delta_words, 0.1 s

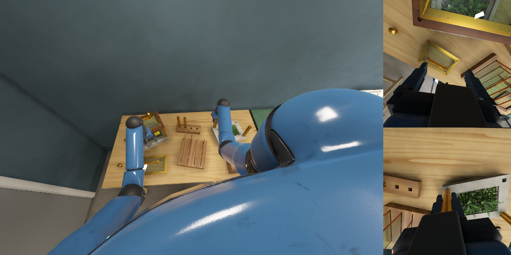R 189 823 588, -4 99 15, 96 0 26, 22. L -276 739 352, 0 100 0, 89 0 46, 94. Base. Camera 957, 0 84 54, 100 0 0

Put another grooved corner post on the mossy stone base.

R right 0 open 13 L right 0
